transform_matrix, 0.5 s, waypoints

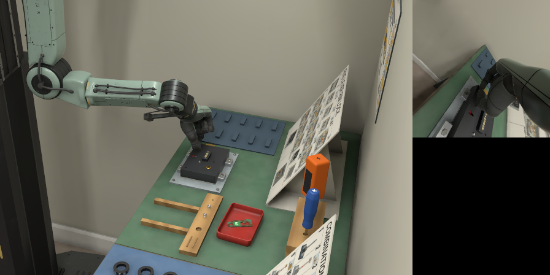R 448 118 39, 30 0 -95, 7 100 3, 0, tips 22 44 129, 25 66 131, 8 54 76, -14 52 67. Base. Camera 631 -1249 899, -10 85 -52, 99 14 4
matrix: -0.951 0.071 0.301 0.448 0.076 0.997 0.005 0.118 -0.300 0.027 -0.953 0.039; gripper: 0.000; thumb: 0.022 0.044 0.129; index: 0.025 0.066 0.131; middle: 0.008 0.054 0.076; ring: -0.014 0.052 0.067
base: 0.000 0.000 0.000

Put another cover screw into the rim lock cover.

gripper: 0.006; thumb: 0.022 0.039 0.129; index: 0.024 0.074 0.131; middle: 0.008 0.053 0.082; ring: -0.014 0.050 0.072
